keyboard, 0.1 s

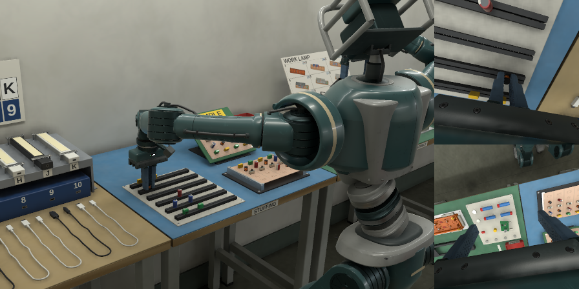R 467 422 1682, 0 100 0, -77 0 -64, 110. L -186 709 1447, 0 100 0, -77 0 -64, 11. Base. Camera 732, 1 37 93, 100 -3 0

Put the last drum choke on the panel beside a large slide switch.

L> r5 x2
